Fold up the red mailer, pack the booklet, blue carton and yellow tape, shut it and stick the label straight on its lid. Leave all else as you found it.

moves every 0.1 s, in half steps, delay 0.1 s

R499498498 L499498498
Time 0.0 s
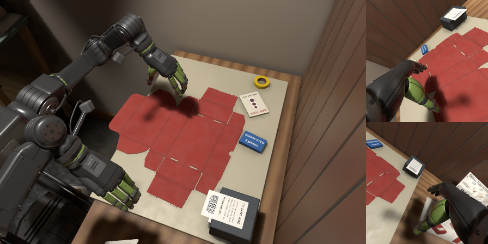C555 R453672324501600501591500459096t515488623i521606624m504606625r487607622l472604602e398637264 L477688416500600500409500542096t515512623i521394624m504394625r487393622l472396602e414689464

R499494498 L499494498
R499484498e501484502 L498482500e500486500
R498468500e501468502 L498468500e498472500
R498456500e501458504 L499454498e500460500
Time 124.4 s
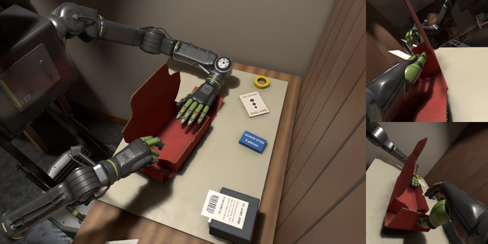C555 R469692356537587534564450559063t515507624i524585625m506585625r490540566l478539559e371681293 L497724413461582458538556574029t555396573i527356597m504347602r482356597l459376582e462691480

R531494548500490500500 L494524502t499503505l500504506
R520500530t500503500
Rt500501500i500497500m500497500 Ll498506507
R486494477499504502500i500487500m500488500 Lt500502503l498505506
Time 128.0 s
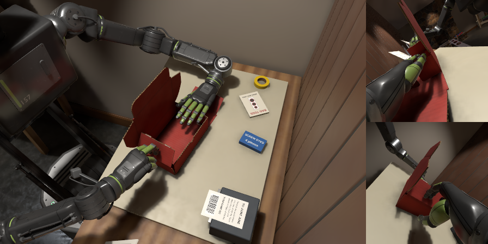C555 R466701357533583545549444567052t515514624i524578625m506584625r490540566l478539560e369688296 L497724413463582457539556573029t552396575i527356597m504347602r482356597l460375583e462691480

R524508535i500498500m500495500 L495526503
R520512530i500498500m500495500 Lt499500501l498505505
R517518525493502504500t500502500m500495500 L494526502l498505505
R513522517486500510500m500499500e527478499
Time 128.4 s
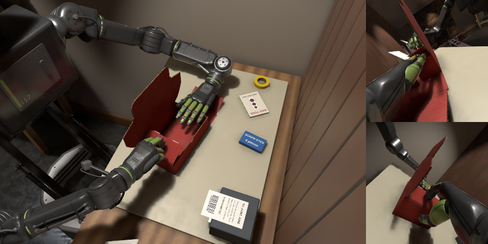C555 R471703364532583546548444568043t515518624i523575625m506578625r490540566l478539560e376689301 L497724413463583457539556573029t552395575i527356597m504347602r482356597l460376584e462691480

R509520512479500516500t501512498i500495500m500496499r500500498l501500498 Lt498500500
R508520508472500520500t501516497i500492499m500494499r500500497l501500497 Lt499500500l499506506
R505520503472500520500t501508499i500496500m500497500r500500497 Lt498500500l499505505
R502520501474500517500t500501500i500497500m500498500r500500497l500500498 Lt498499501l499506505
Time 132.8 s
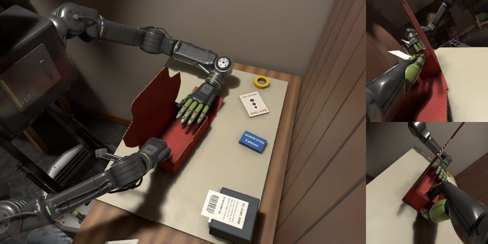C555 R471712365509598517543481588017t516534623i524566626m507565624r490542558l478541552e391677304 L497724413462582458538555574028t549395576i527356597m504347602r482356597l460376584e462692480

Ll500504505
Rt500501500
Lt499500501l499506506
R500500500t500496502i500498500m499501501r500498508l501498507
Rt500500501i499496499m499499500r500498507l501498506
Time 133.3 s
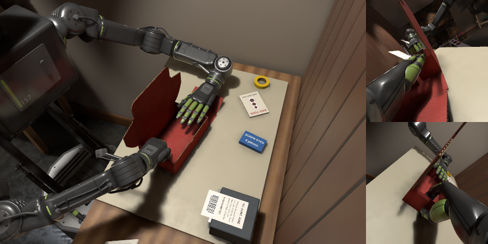C555 R471712365508598517543481588017t516534623i524567626m507565624r490542558l478541552e391677304 L497724413462583458539555574028t548395575i527356597m504347602r482356597l460377585e462692480

Rt500504499i499494498m499497499r500499502l500500502 Lt501501501l499505505
Rt500497500i500498499m500499500r500500503l500500502 Ll500506506
Ri500499500 L494522502t502502501
Rt499495501m500501501l500500502 Ll500506506
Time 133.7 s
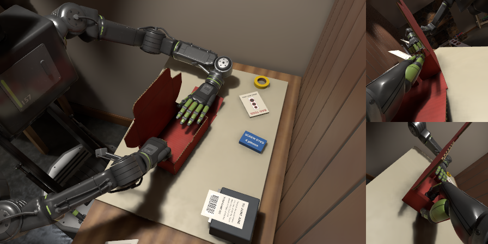C555 R471712365509598517543481588019t515532624i524566625m506565625r490540563l479539558e392677304 L497724413462583458538555574027t548394574i527356597m504347602r482356597l460379586e462692480

Rm500500501r500500504l500500501
Rt500499501i499498500r500500504 L494524502t502501502
Ri499497499r499500505 Ll499505505
R500502500t500501500 L494518502t500501503l499504505
R500498500 L497510503
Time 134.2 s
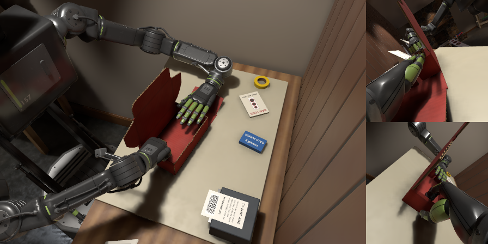C555 R471711365509598517543481588023t515528625i524566626m506566626r490540565l478539559e391677303 L497724413462582458538555574027t549394574i527356597m504347602r482356597l461379587e462692480

R500494500i500497499r500501504 L499506502l499504505
R500490500 L502504499t501501501l499503504
R500490500i500497500 L501504498l499502502
Ri500496500r500500499 L501506498t501501500l499503503
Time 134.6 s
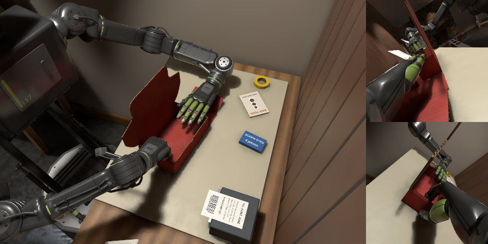C555 R471711365509598517543481588022t515529625i524566625m506565626r490540568l478539559e392676303 L497723413462583459539555574028t549395576i527356597m504347602r482356597l461379588e462691480

R497496497 Ll498501500
Rm500499499r500500498 Lt499500500l498502502
Rr500500498 Lt499499500l498501501
hold
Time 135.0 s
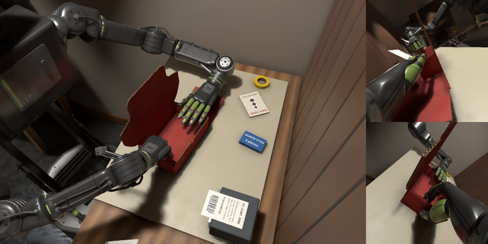C555 R472710365508598517543481588022t515529625i524566626m506566626r490540568l478539559e392676303 L498723413462583459538554575029t551396575i527356597m504347602r482356597l461379587e463691479

Ri499495498 Lt497499500
Lt499500499l498502502
Lt500500499
L496508499t500500499l498501501
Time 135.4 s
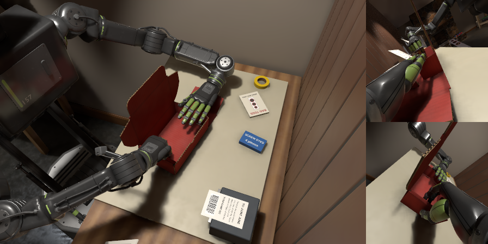C555 R472709365508598517543481588021t515529625i524565626m506565625r490540567l478539559e392676303 L498723413462583459538554575028t550395575i527356597m504347602r482356597l460378586e463691479

Lt499499500
L496508499
L496510499l499502502
Rm501499500 Lt500501500
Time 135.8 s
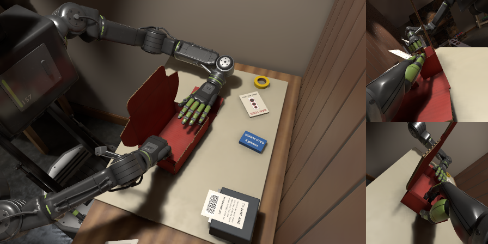C555 R472709365508598517543481588021t515529625i524565625m506565625r490540567l478539559e392676303 L498723413462583459538554575027t550394574i527356597m504347602r482356597l460377585e463691479

L496508499t501501500l499503503
Ri499495499
Lt502501501
Lt501500501
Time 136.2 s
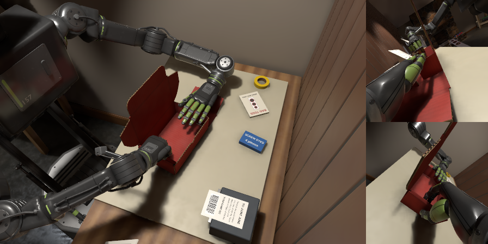C555 R472709365508598517543481588021t515529625i524565625m507565625r490540567l478539559e392676303 L498724413462583459538554575028t550395574i527356597m504347602r482356597l460377585e463691479

R497502497t500505500i500498499m499500500 L496508499t500500501
R497508497i500499500 Lt500501501l499502503
R497514497t500505500i501500500
Rt500506498i500496499m500496499r500500499 L496510499t499501501
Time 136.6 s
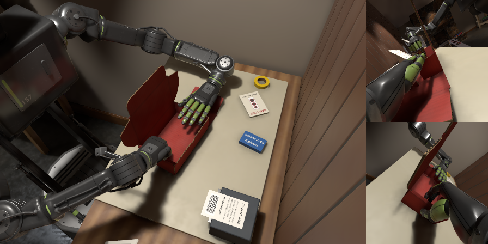C555 R472710365509598517543481588018t515532625i524566626m506565625r490540567l478539559e392676303 L498723413462583459538555575028t551395574i527356597m504347602r482356597l460376584e463691479

Rt501515494i499490497m500491496r500500497l501500498 Lt500500501l499502502
Rt503524490i498485495m499486494 Ll499503503
Rt503524489i498485495r500500497l501500497 L496510499t501500500
Rt503523490r500500497 L496508499t499500500l499504504
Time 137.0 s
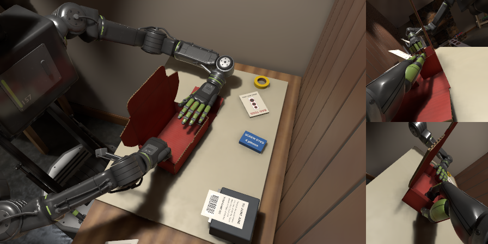C555 R471711365508598517543481588012t515536623i524563625m506562624r490540564l479539558e391677304 L498724413462583459538555574028t551395575i527356597m504347602r482356597l460376584e463691479

Rl501500498 Lt500501500
Rr500500497l500500498 Lt501501500
Rl500500498 L496510499l498503503
Lt501500501l498503503
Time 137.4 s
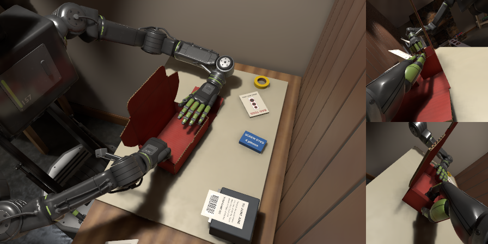C555 R471712365508598517543481588011t515537623i524563625m505562624r490540561l479539555e391677304 L498724413462583459538555575028t550395574i527356597m504347602r482356597l461378586e463691479

Rt502522491r500501497l500501498 Lt501500501
R500504500 Lt500500501l498503503
R501508502 Lt500501501
R499514502r500501498l500501498
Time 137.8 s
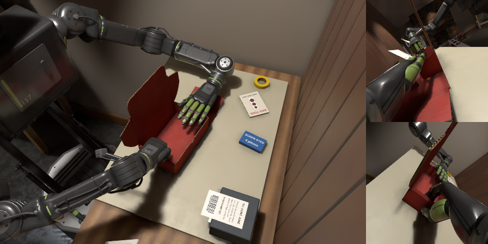C555 R471712365508598517543481588011t515536623i524563625m505562624r490541558l478540553e391677304 L498724413462583459538555575027t551394574i527356597m504347602r482356597l460378586e463691479

R501520502 Lt500501501
R501524502 Lt499500501
R501530502t503522491i498489497r500502499l500501500 Lt499500501l499502503
R501534502
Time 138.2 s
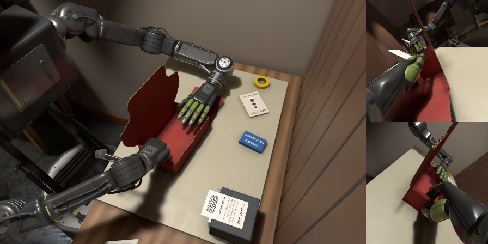C555 R471712365509598518543480588009t515537623i524562624m505561624r490541556l478541551e391677304 L498724413462583459538554575028t549394574i527356597m504347602r482356597l460379586e463691479

R501536502 L500512500l499501502
R501536504 Ll499501502
R501536504 Ll499501501
Lt501500500l500503503
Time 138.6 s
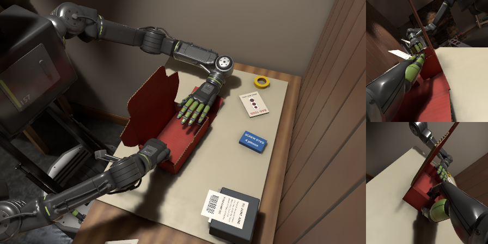C555 R471712365510598517543480588008t515538622i523561624m505560623r490544556l478542551e391678304 L498723413462583459539555574027t549394575i527356597m504347602r482356597l459375583e463691479

Lt502500500l500503504
L501514502t504501500
Lt505501499l500504504
R501538502t502519492i499492497m500493497 Lt502501499l500503503
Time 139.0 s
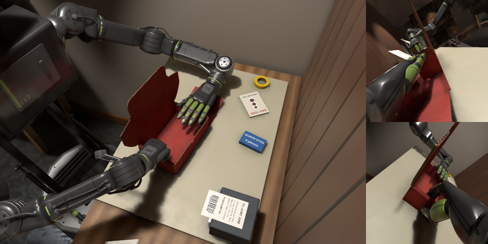C555 R471713365510598517543480588008t515538622i523561624m505559623r490544556l478542551e391678304 L498723413462583459539554574028t552395575i527356597m504347602r482356597l460376584e463691479

R499540502t502518493m500494498 Lt503501500
R498540501 Lt503501500l499503502
R496542499t502517494i499493498
L500512500t502501500l499503503
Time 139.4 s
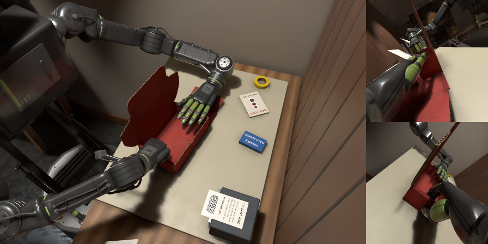C555 R471713365511598517543480588008t516537622i524560624m506559623r490544555l478542551e391678304 L498724413462583459538554575029t555395574i527356597m504347602r482356597l460378585e463691479

R496544499i498494498m500495498 Lt503502501l500500501
Lt502502501
L499512498
Lt501501501l500503504
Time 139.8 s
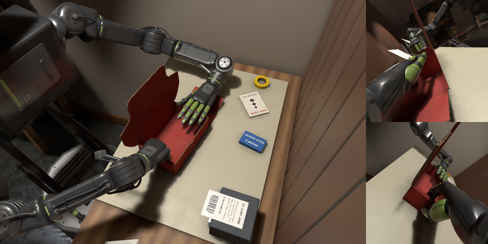C555 R471713365511598517543480588008t516537622i523560624m506559623r490544556l478542551e391678304 L498724413461583459538554575029t556396574i527356597m504347602r482356597l460376584e463691479

hold
Ll499504505
Rt501514495i500495498m500496498 Lt501501501
R496546499t501513496i500495499m500497499 L500514500
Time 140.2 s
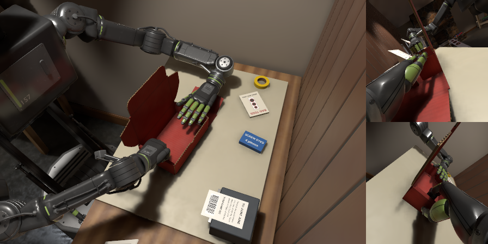C555 R471713365511598517542480588007t516537622i523560624m506559623r490544556l478542551e391678304 L498724413462583459538554575029t556396574i527356597m504347602r482356597l460376584e463691479

Ri500496499 Lt501501501
Rt501512496
hold
Rt501512496m500498499 L499514498t500500501
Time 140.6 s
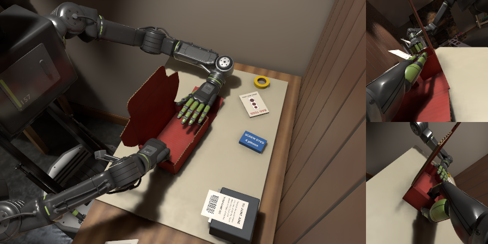C555 R472713365512598516542480588007t516537623i523560624m506558623r490544556l478542551e391678304 L498723413462583459538555575030t556397574i527356597m504347602r482356597l460377585e463691479

Ll499503503
Ri499498499
Ll499503503
Rt500511497 L499512498t501501501
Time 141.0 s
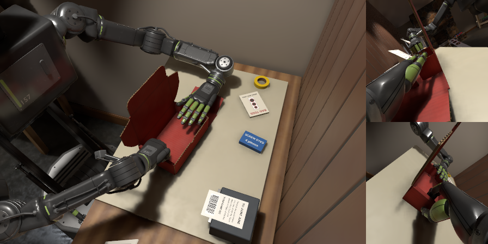C555 R472713365512598516542480588007t516536623i523559624m506558623r490544556l478542551e391678304 L498724413462583459538554575029t556396574i527356597m504347602r482356597l460377585e463691479

Rm500499500 Ll500503503
hold
Rt500509498i500499500
Rt500503499
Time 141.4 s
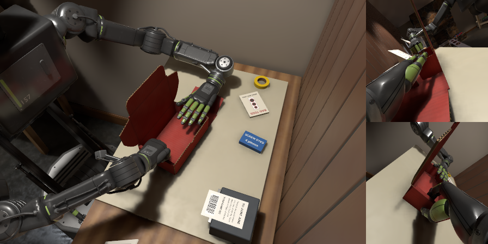C555 R472713365512598516542480588008t516535623i522559624m506558623r490544556l478542551e391678304 L498724413461583459538554575030t557397574i527356597m504347602r482356597l461379586e463691479

Rt500499500i500501500m500501500r500500501 Ll499501502
Rt500498500i500503500m500503500r500500501
Rr500500501 Lt499500501l499502502
Rt500501499i500500501
Ri500499500
Lt497500501
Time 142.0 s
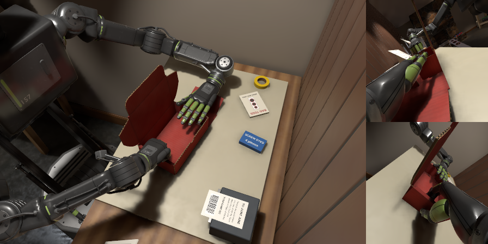C555 R472713365512598517542480588014t516532624i522561624m506560623r490544555l478542551e391679304 L498723413462583459538554575030t558397574i527356597m504347602r482356597l460378586e463691479

Rt500502499 L499512498
Rt500503499r500501502 Lt498500502
Lt498500502
hold
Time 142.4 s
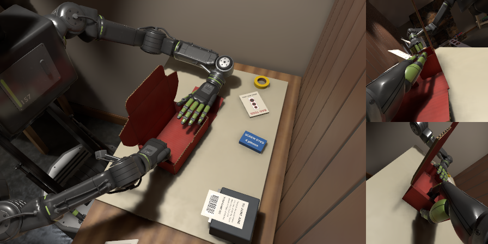C555 R472713365513598517542480588013t516532623i522560624m506560623r490544555l478542551e391679304 L498724413461583459538554575029t556396574i527356597m504347602r482356597l460378586e463691479

Rt500504500r499501503
Lt500501502
Lt498501502
hold
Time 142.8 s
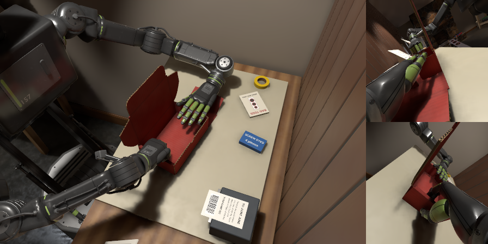C555 R472713365513598517542480588013t516533623i522560624m506560623r490544555l478542551e390679304 L498724413461583459538554575029t556396574i527356597m504347602r482356597l460378586e463691479

Rt500503499 Lt500501502
Lt500501502
R495540495t500503498
R494524493
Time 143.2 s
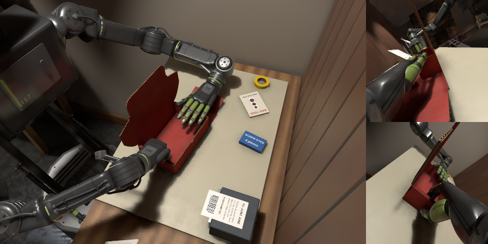C555 R472713365513598517543479588012t516533623i522560624m506560623r490544555l478542551e390679304 L498724413461583459538554575029t556396575i527356597m504347602r482356597l460378586e463691479

R494506493r500500503
R497500495
R499498496t499500500i500499500 Lt499501501
R499496498t500498501 Ll499502503
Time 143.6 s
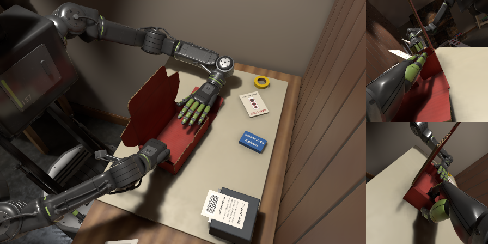C555 R471713364510598517543481588011t516536622i523562624m506561623r490544558l478542551e391678303 L498724413461583459538555575029t555396575i527356597m504347602r482356597l461378585e463691479

hold
R498498499i500497499 L498510499t501501501l499502503
Ri500496499r500501500 Lt503501501l499502503
Rr500501499 Ll498502502
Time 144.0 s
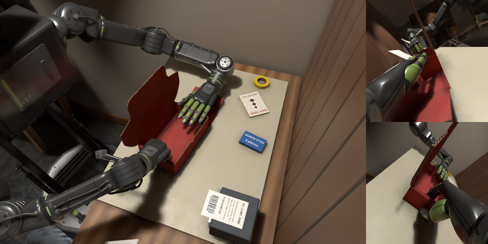C555 R471712364509598517543481588013t516534623i523562624m506561623r490544558l478542551e391678304 L498723413462583459539555574030t556397575i527356597m504347602r482356597l461375583e463691479

Ri499496498r501500498 L494512500t499500501l498504504
L494510500t496499501l498504505
Ri499496498 Ll498504505
Rr500499499 Lt497499500l498504504
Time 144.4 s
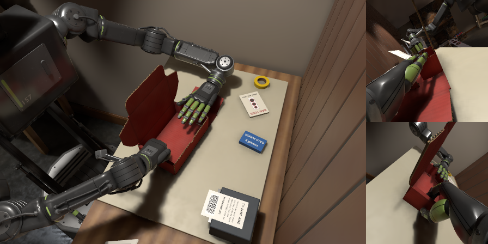C555 R471712364508598517543481588012t516533623i522561624m506561623r491545557l478542551e391678304 L498723413462583459539555574030t557397575i527356597m504347602r482356597l461377585e463691479

Rt499498501i501503501m500502502r499497504l501498504 Lt497499500l498503503
R497498497501500504500t499501502i501505502m500499503r499496510l501497509 L496510499l498502502
R498500499500500508500i501505502m500498502 Ll498502502
R498502501500500508500t500503501m500501500 Ll498502501
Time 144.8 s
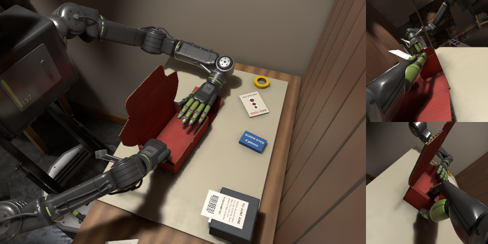C555 R471712364507598518544481588016t515533624i523565625m506562626r490541562l479539557e391678304 L498723413462583459538555575029t555396574i527356597m504347602r482356597l460377585e463691479

Rt500506500m500501499l500500501 Ll499503502
Rt500506500r500500502
Rt500506500 L498508499t499500501l499503503
Rt500503499i500498500m500497499
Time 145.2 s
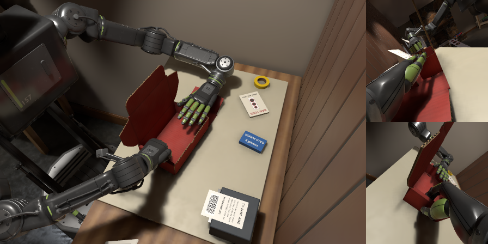C555 R471712364505598517544482588013t515538625i523566626m506564626r490540564l478539560e392677304 L498724413461583460538554575029t555396574i527356597m504347602r482356597l460379586e463691479

Rt501515494i499492498m500491497r500500499l500500498 L498510499
Rt503526487i498486495m499486493r500500497l501500497 Ll500503503
R498506501t504531484i498485495m499485493 Ll500502503
Ri499490496m499489495r500500497l501501497 Lt499501501
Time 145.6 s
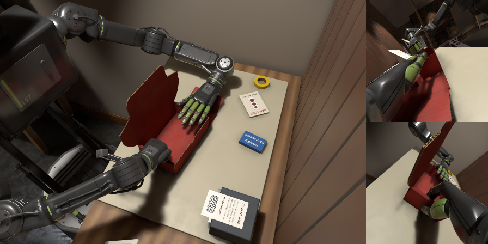C555 R471712364505598517544483588004t516540624i522560624m506559624r490541563l479539557e392677304 L498724413461583459538554575029t555396574i527356597m504347602r482356597l460379586e463691479

Rr500501497
R499508502t503528487i499491497m500490496l501501498 Ll499501502
R499514502t503527487r500501497l500500498 Lt500501502
R499520502t503526487m500491496l500500498 Lt502501501l499502502
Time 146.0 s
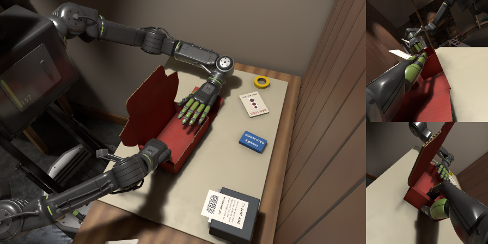C555 R471712364504598517544483588004t516541624i523560624m506559624r490542560l479540555e392677304 L498723413462583459538555574029t554396574i527356597m504347602r482356597l460377585e463691479

R497526503i499491497l500500498 Lt502501501l499502502
R497530503t502525488r500501498l500501498 L498512501t500500501l499503503
R497536503t503525488 Lt499500501
R497538503 Ll499503503
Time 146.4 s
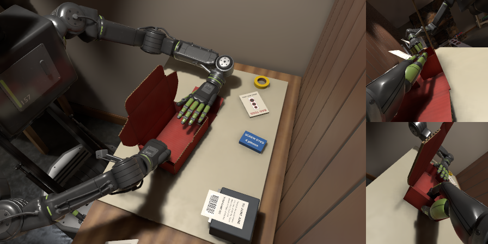C555 R471712364506598517544482588004t516541624i523560624m507558624r490544558l478541552e392677304 L498723413462583459539555574030t556397575i527356597m504347602r482356597l461377585e463691479

R497540503 Lt499500500l498502502
R497542503i499491497m499491496l500501499 Ll498502501
L500512500
Lt499499499
L500514500t500499499l499502500
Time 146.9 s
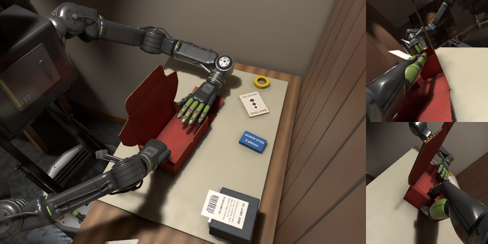C555 R471712364506598517544482588004t516540623i523560624m506558624r490545558l478542551e392678304 L498723413462583459539555574030t555396575i527356597m504347602r482356597l460377586e463691479

Rt502524489 Lt501500499l499502500
Rt502523490i499492497m500492496 Lt501500500l499501499
R496542501t502522491i499493498m500493497 Ll499501499
R496544501t502521491 Ll499500498
Ll499499497
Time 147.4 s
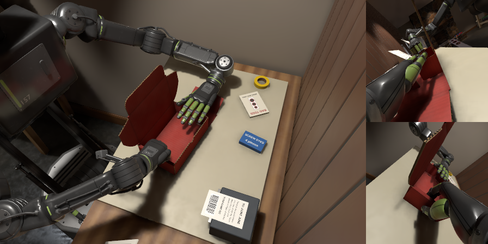C555 R471713364506598517543482588004t516540624i523560624m507558623r490545558l478542551e392678304 L498723413462583459539554574029t556396574i527356597m504347602r482356597l460377585e463691479

R496544499 Lt501500500l498500497
Rt501521492 L500512500l498499497
Lt501501500l499499496
L501508498l500499496
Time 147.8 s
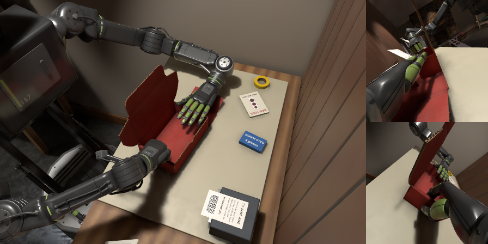C555 R471713364507598517543482588004t516540624i523560624m507558623r490545557l478542551e392678304 L498724413461583460538554575029t556396573i527356597m504347602r482356597l459376582e463691479

R494544500 L501508498t499501502l500500499
L499508498l501502504
L500510500t501502503l501502505
Lt499501503l501502505
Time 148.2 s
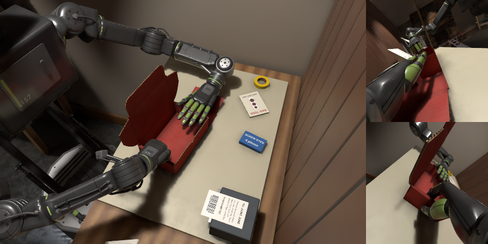C555 R471713364507598517543482588004t516540624i523560624m507558623r490545557l478542551e392678304 L498724413460583460537554575029t556395573i527356597m504347602r482356597l459375581e463691478

Rt501520492i499494498m499494498 Lt498501503
R496544499t501518493i499495498m499495498 Lt498501503l500503504
R496546499t501517493 Lt499501503
Rt501517494i500496499 Lt499501503l500503504
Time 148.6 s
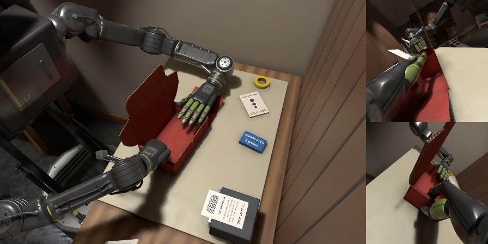C555 R471713364507598517543482588004t516540624i523560624m506558624r490545558l478542551e392678304 L498724413461583460538554575029t555396574i527356597m504347602r482356597l460376583e463691479

Rt501516494 Ll500503503
Rm500496499 Lt500502503l500503504
Lt501502502
Lt501502502
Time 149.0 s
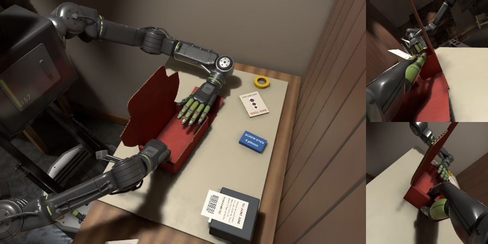C555 R471713364507598517543482588005t516539624i523560624m506558624r490545557l478542551e392678304 L498724413461583459538554575029t554396575i527356597m504347602r482356597l460376584e463691479

Lt501501501
Rt500516494 L499514498l500503503
hold
Rt501520492i499494498m499494497r500498499 Lt502501500l499503503
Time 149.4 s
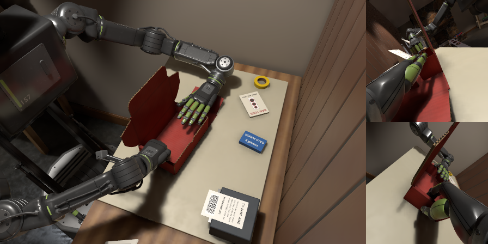C555 R471713364507598517543482588005t516539624i523560624m506558624r490545557l478542551e392678304 L498723413461583459538554575029t554396576i527356597m504347602r482356597l460377585e463691479

R496536499t502528487i498490496m499490495 Ll499503503
R496528499t503529486i498489496 Lt503501500
R496524499t503529486m500490495 Lt502501500
R496522499r500499499 Ll499503503
